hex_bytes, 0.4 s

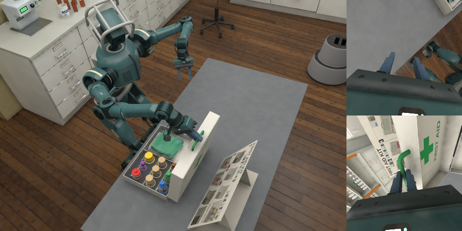R 32 1013 774, 64 75 -15, -66 64 39, 12. L -17 1159 1354, 3 95 -31, -100 1 -8, 49. Base. Camera 1343, -6 74 67, 100 8 0

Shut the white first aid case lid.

8008107E97FC7F1800EA38008008008008008008E0800800800
